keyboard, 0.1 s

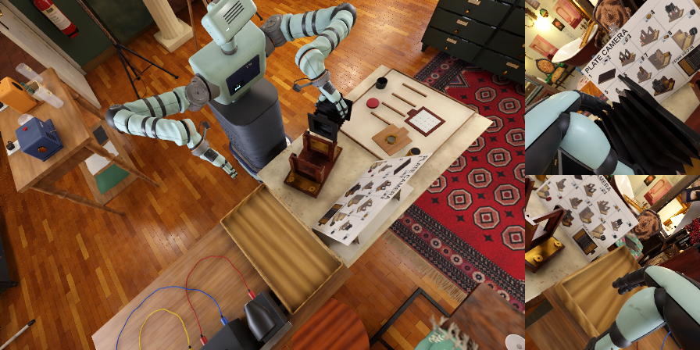R -294 746 382, 0 100 0, 77 0 -64, 81, tips 13 -10 103, 18 89 104, 3 90 105. L 107 731 576, 0 100 1, -78 -1 62, 81, tips 18 15 102, 18 -94 102, 3 -91 105. Base. Camera 1037, -18 89 41, 98 20 0

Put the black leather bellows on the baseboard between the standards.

L> a16 f3 s17 q1 x1
